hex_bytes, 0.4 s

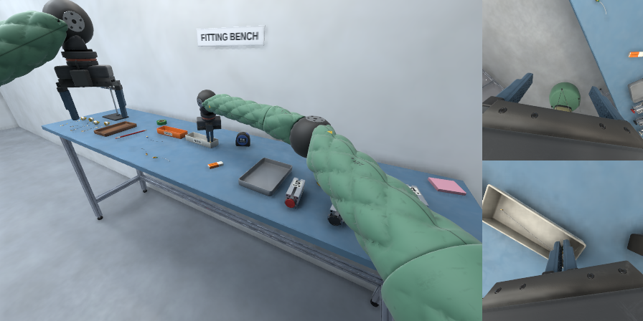R -152 392 934, -3 98 21, 98 0 17, 5. L -389 155 551, 0 100 0, 97 0 25, 110. Camera 420, 0 48 88, 100 0 0

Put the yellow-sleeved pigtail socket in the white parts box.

7DC80A85F800800800F58800801800800800800000
